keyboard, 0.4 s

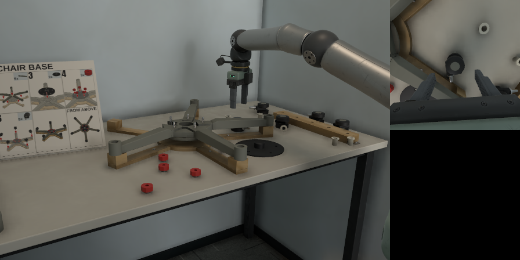R 163 321 1355, 0 100 0, 55 0 84, 76. Camera 427, 0 30 95, 100 -1 0

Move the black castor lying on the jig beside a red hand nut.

> f35
